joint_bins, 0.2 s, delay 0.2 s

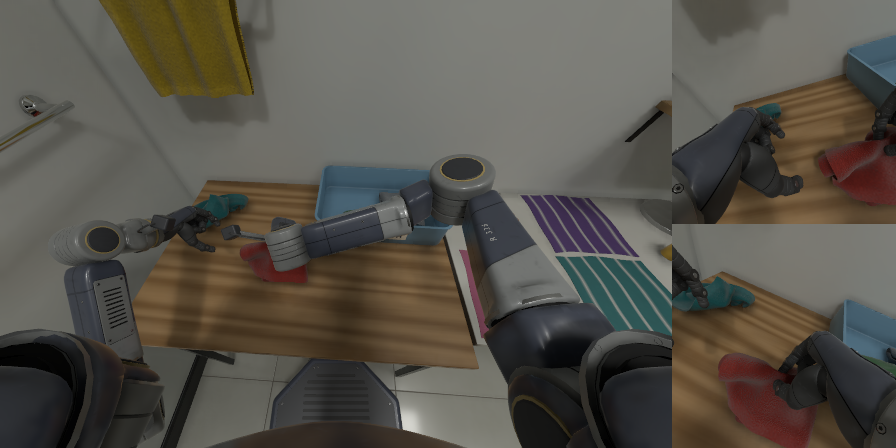R joints -5 84 -104 93 39 -70 121, 432 168 101, 2 35 -94, 100 -2 2, 1, tips 15 37 123, 16 60 124, 7 45 62, -10 43 56, -22 42 51. L joints 84 30 -53 113 53 -86 6, 443 321 136, 12 -36 -92, -99 -11 -9, 41, tips 15 -9 125, 15 -85 126, 6 -44 74, -10 -40 66, -22 -39 59. Torso joints 501. Base. Head 0 52. Camera 108 2 615, 61 0 -79, 0 -100 0

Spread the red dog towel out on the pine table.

136 124 126 133 117 137 138 0 128 128 128 128 128 128 128 128 128 128 128 128 128 128 128 125 122 126 128 132 125 132 111 128 128 128 128 128 128 128 128 128 128 128 128 128 128 128 129 128 128 128 128 128
